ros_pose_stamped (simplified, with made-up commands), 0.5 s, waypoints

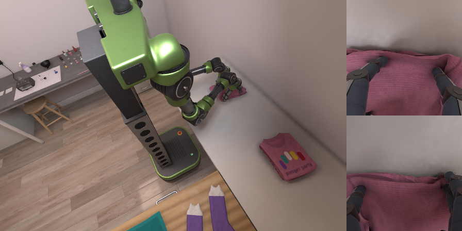R 575 -61 26, 3 0 -100, -100 2 -3, 126, tips 0 -75 145, 12 75 146, -12 74 147. L 580 74 30, 3 0 -100, 100 -3 3, 96, tips 0 58 151, 12 -37 154, -12 -74 146. Base. Camera -40 -626 1009, 12 54 -83, 89 -43 -15
right_pose: {position: {x: 0.5752, y: -0.0605, z: 0.0260}, orientation: {x: -0.699, y: 0.715, z: -0.012, w: 0.010}}
right_gripper: {position: 0.1261}
right_thumb: {thumb_x: 0.0000, thumb_y: -0.0751, thumb_z: 0.1450}
right_index: {index_x: 0.0115, index_y: 0.0745, index_z: 0.1463}
right_middle: {middle_x: -0.0115, middle_y: 0.0740, middle_z: 0.1470}
left_pose: {position: {x: 0.5796, y: 0.0737, z: 0.0304}, orientation: {x: 0.718, y: 0.696, z: 0.009, w: 0.008}}
left_gripper: {position: 0.0962}
left_thumb: {thumb_x: 0.0000, thumb_y: 0.0579, thumb_z: 0.1508}
left_index: {index_x: 0.0115, index_y: -0.0368, index_z: 0.1536}
left_middle: {middle_x: -0.0115, middle_y: -0.0740, middle_z: 0.1460}
base: {forward: 0.0000, left: 0.0000, turn_left: 0.000}

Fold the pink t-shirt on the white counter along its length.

right_pose: {position: {x: 0.5757, y: -0.0604, z: 0.0248}, orientation: {x: -0.699, y: 0.715, z: -0.014, w: 0.011}}
right_gripper: {position: 0.1260}
right_thumb: {thumb_x: 0.0000, thumb_y: -0.0748, thumb_z: 0.1449}
right_index: {index_x: 0.0115, index_y: 0.0750, index_z: 0.1460}
right_middle: {middle_x: -0.0115, middle_y: 0.0723, middle_z: 0.1478}
left_pose: {position: {x: 0.5822, y: 0.0740, z: 0.0277}, orientation: {x: 0.716, y: 0.698, z: -0.011, w: -0.007}}
left_gripper: {position: 0.1261}
left_thumb: {thumb_x: 0.0000, thumb_y: 0.1002, thumb_z: 0.1294}
left_index: {index_x: 0.0115, index_y: -0.1085, index_z: 0.1224}
left_middle: {middle_x: -0.0115, middle_y: -0.0734, middle_z: 0.1465}
base: {forward: 0.0001, left: 0.0000, turn_left: 0.000}
